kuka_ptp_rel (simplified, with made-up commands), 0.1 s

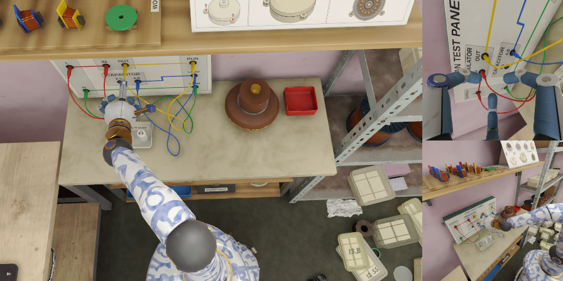R joints 4 3 36 116 85 -28 126, 594 186 226, 91 3 -41, -39 32 -86, 41, tips 0 -29 133, 25 14 133, -25 14 133. Torso joints 478. Base. Camera 55 -16 1129, 36 -4 -93, -13 -99 -1

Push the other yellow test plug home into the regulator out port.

PTP_REL {A1 -0.61, A2 -3.65, A3 0.03, A4 1.86, A5 4.41, A6 0.44, A7 -2.51}
GRIP(41.7)
